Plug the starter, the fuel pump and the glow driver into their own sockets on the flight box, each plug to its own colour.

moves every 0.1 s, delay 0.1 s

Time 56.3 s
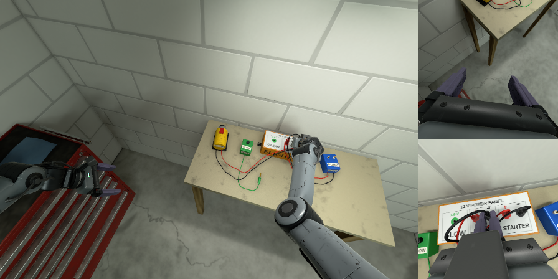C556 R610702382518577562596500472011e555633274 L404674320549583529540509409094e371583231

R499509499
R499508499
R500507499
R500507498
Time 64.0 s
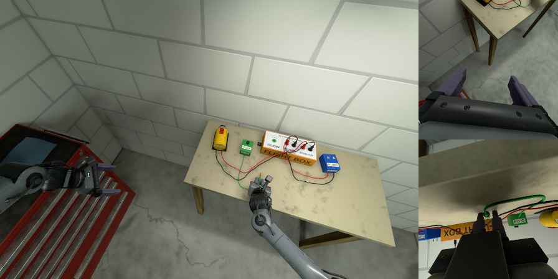C556 R560727340525564572405500532013e578652228 L404674320549583529540509409094e371583231

hold
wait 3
R502489501501504504500
R503477503503508508500
R504471507505512514500
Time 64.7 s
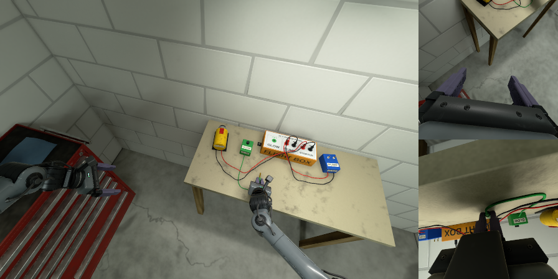C556 R560725340525565572406498534011e578652227 L404674320549583529540509409094e371583231

R504470511506516519500e492502491
R506470515506518522500e486503494
R508471518507520525500
R511472523507523527500
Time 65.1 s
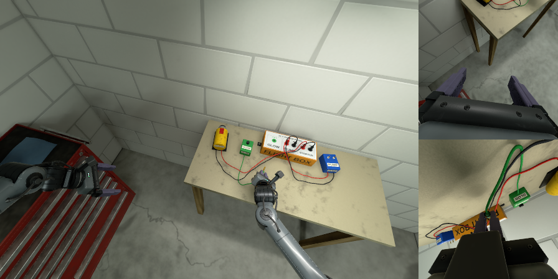C556 R562712344524565572421470553011e576653224 L404674320549583529540509409094e371583231

R512474526506524529500
R512475529506525531500
R514477530506527531500e465498522
R515479531506528532500e463494530
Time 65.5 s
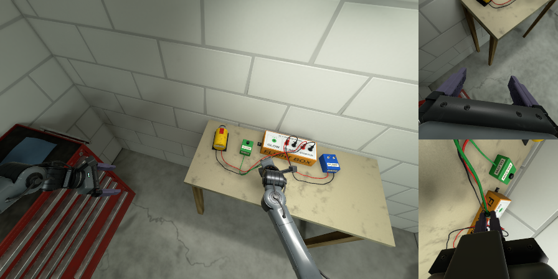C556 R569699357520568570473435571011e561653231 L404674320549583529540509409094e371583231

R514482532505528533500e466490535
R515485532504529533500e470486540
R515488531504530533500e474482543
R515491530503530532500e480479543
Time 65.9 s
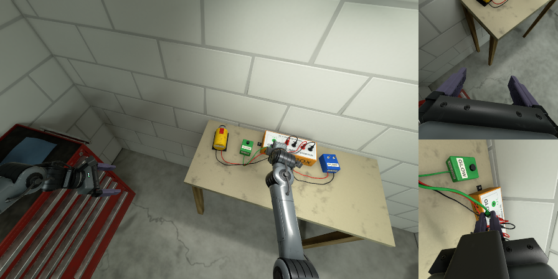C556 R575691371515572568539433563011e547647248 L404674320549583529540509409094e371583231

R514494528502529530500e486477542
R513498525502528528500e490477539
R512501521502527526500e494476535
R510504517502526524500
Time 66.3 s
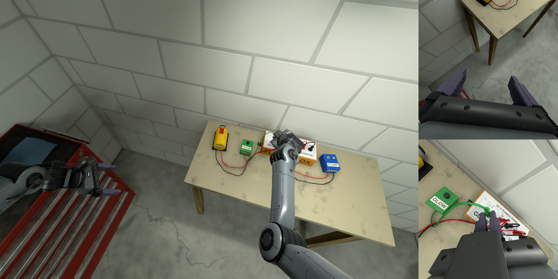C556 R581690383510575565586461531011e543637266 L404674320549583529540509409094e371583231

R508506514501524522500
R506510510501522520500
R506511507502520517500
R504514503501513511500
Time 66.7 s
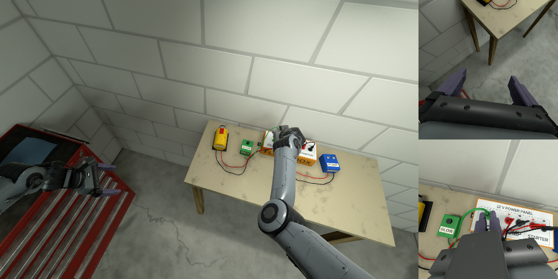C556 R584693389509576564600492496011e543629275 L404674320549583529540509409094e371583231

R502514501500507505500
R501509500500503502500
hold
hold
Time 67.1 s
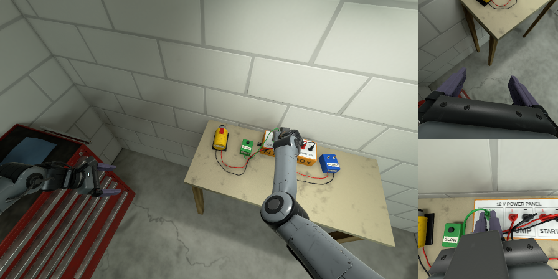C556 R585698390509577564599500486011e545628277 L404674320549583529540509409094e371583231

hold
R500504499
R499508499
R500508499
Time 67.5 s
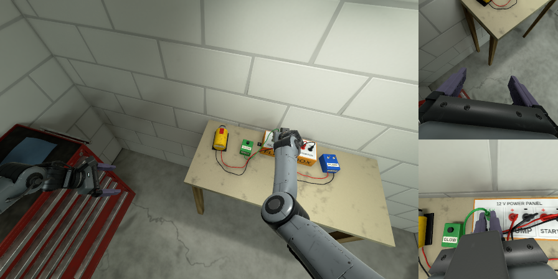C556 R585699389509577563599500486011e545628277 L404674320549583529540509409094e371583231

R500507500
R500508500
R499508499
R500505498
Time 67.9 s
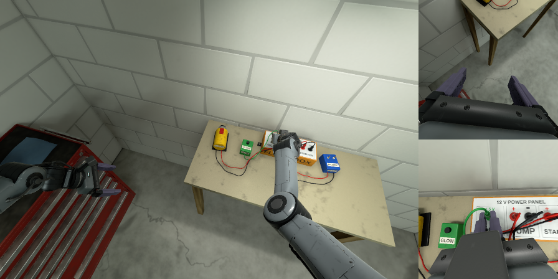C556 R585703389509576564599500486011e547629277 L404674320549583529540509409094e371583231

hold
hold
R500505498
R500509498
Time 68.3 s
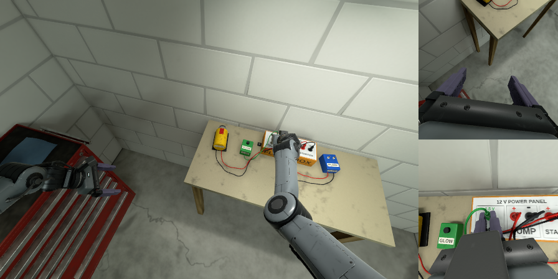C556 R585703389509576564599500486011e547629277 L404674320549583529540509409094e371583231

R500511498498500500500
R500512497
R499512496498500501500
R499514495
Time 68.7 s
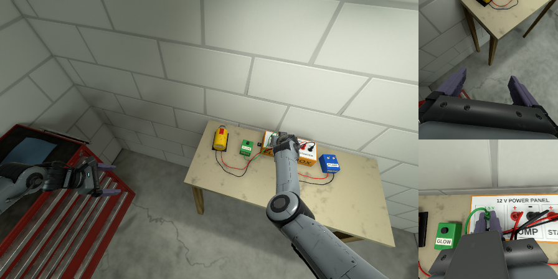C556 R585706389509576564599500487011e549629277 L404674320549582529540509409094e371583231

R499515494497500500500
R499515494
R499515494
R499514494
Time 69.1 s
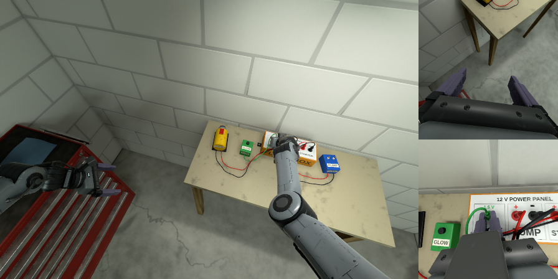C556 R585708389509576564599500487011e551629277 L404674320549582529540509409094e371583231

R499515493
hold
R498516493496500501500
R498515493
R499510495497500501500
R499505496498500501500
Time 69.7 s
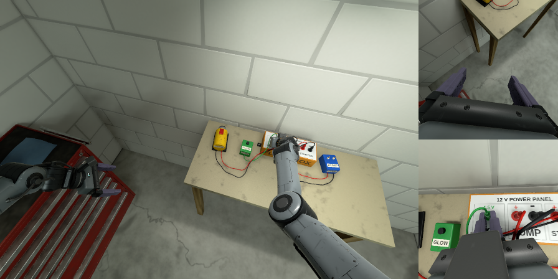C556 R585708389509576564599500487011e551629277 L404674320549582529540509409094e371583231

R499501498499500501500
R499498499
R499498499500500500500
R500497499500500500500
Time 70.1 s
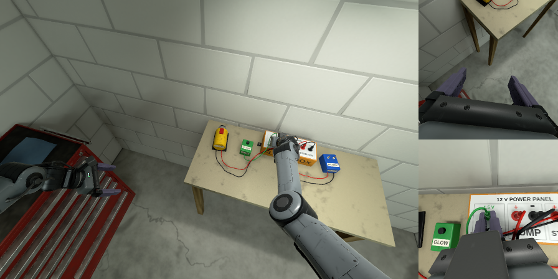C556 R585708389508576564599500487011e551629278 L404674320549583529540509409094e371583231

hold
hold
R500498500500500500515
hold
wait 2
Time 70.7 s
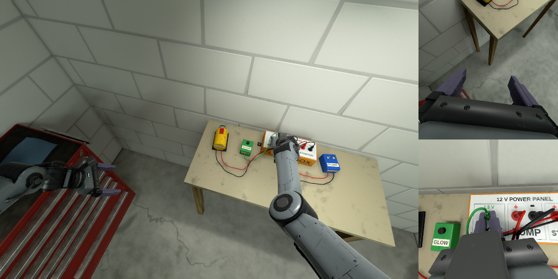C556 R585708389509576564599500487011e551629278 L404674320549583529540509409094e371583231

hold
R499499500
hold
Re502503498
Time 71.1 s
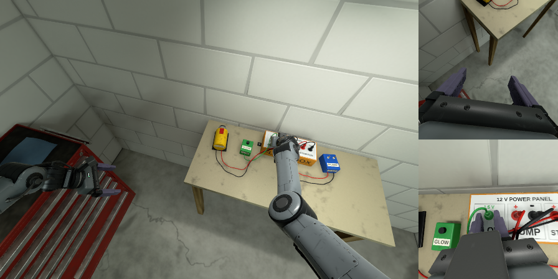C556 R585708389509576564599500487026e550629277 L404674320549583529540509409094e371583231

Re507507494
R501500500e510510492
Re511510492
Re512509492
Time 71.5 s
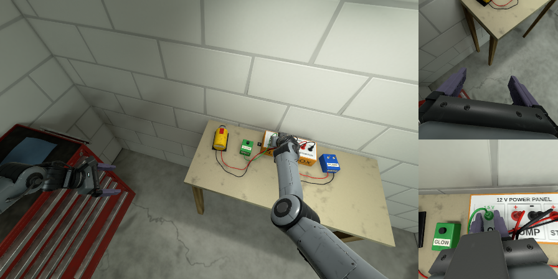C556 R585707390509576564599500487026e553632275 L404674320549583529540509409094e371583231

Re514508492
R500500499e513508492
R500493493e505512484
R498483486e495517476
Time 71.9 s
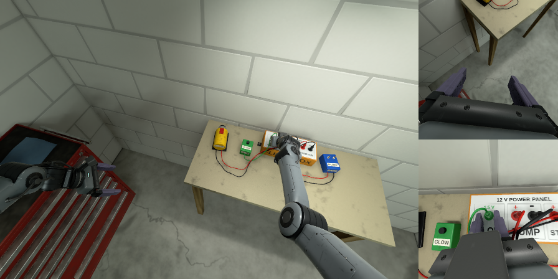C556 R585707389509576564599500487026e558635272 L404674320549583529540509409094e371583231

R496475480
R497470477
R497466475
R497464474
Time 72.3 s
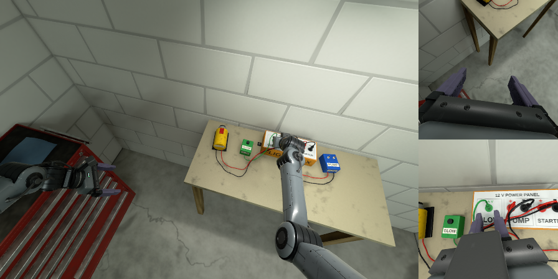C556 R584697381509576564599500487026e554643260 L404674320549583529540509409094e371583231

R497464475
R497465477
R498470480
R499475484
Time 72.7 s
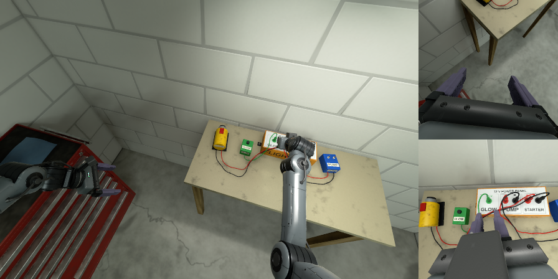C556 R582679369509576564599500487026e551648247 L404674320549583529540509409094e371583231

R499485491
hold
hold
hold
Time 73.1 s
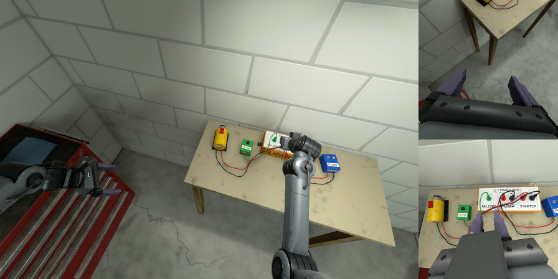C556 R582674365509576564599500487026e551649245 L404674320549583529540509409094e371583231

hold
hold
hold
hold
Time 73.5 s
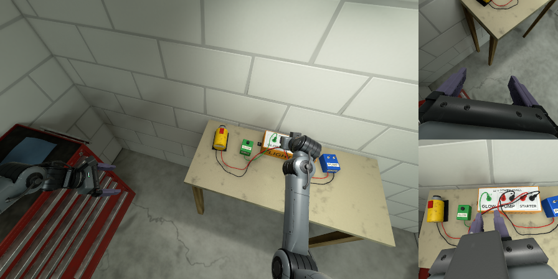C556 R582674365509576564599500487026e551649246 L404674320549583529540509409094e371583231

hold
hold
hold
hold
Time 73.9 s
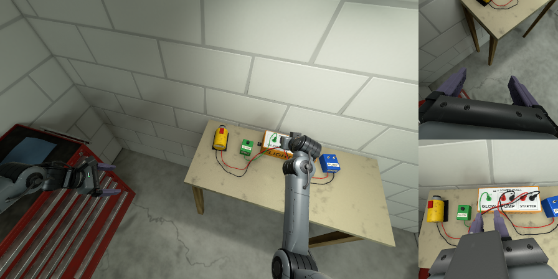C556 R582674365509576564599500487026e551649246 L404674320549583529540509409094e371583231

done
